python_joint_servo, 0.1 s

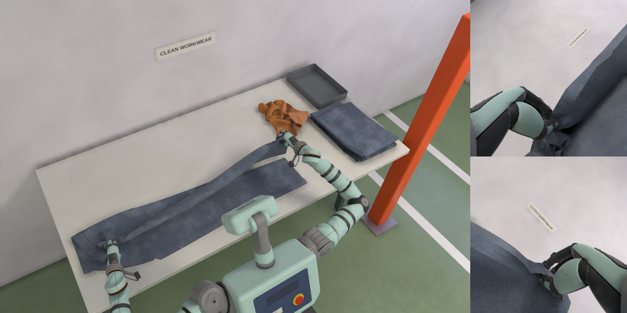R joints 26 83 26 113 68 -51 47, 630 -414 170, 70 4 -71, 71 4 71, 0, tips 14 37 102, 22 46 105, 3 47 104. L joints 158 141 -143 120 4 -3 76, 567 427 50, 75 -15 -64, -63 13 -77, 0, tips 13 -37 102, 15 -51 106, 3 -49 104. Torso joints 64. Base. Camera -381 490 1554, 55 -36 -75, -52 -85 3
right.servo_j([0.451, 1.451, 0.453, 1.970, 1.179, -0.898, 0.827])
right.gripper.move(0.000)
right.move_thumb(0.014, 0.037, 0.102)
right.move_index(0.022, 0.046, 0.105)
right.move_middle(0.003, 0.047, 0.104)
left.servo_j([2.766, 2.464, -2.496, 2.100, 0.069, -0.050, 1.330])
left.gripper.move(0.000)
left.move_thumb(0.013, -0.037, 0.102)
left.move_index(0.015, -0.051, 0.106)
left.move_middle(0.003, -0.049, 0.104)
torso.move(0.064)
base.move(0.000, 0.000, 0.000)

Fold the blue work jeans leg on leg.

right.servo_j([0.264, 1.592, 0.521, 1.957, 1.128, -0.738, 0.921])
right.move_thumb(0.016, 0.058, 0.091)
right.move_index(0.017, 0.032, 0.097)
right.move_middle(0.004, 0.041, 0.101)
left.servo_j([2.755, 2.463, -2.480, 2.104, 0.073, -0.050, 1.333])
left.move_thumb(0.016, -0.058, 0.091)
left.move_index(0.017, -0.032, 0.097)
left.move_middle(0.004, -0.043, 0.101)
torso.move(0.062)
